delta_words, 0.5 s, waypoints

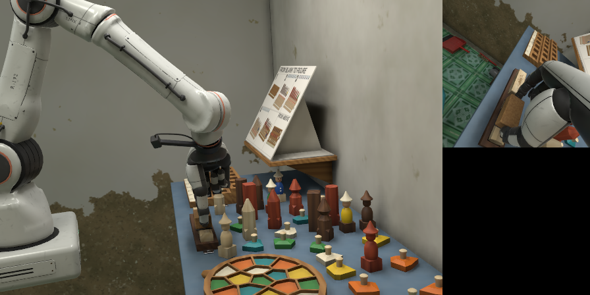R -72 363 1208, 1 100 -1, -11 1 99, 41, tips 23 24 176, 22 108 178, 9 64 89, -14 61 79, -31 60 72. Base. Camera 433, -1 17 99, 100 8 0

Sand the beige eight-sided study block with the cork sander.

R right 1 down 2 near 11 close 15t503537491i504463491m500500500r500500500l501500500 B500500500
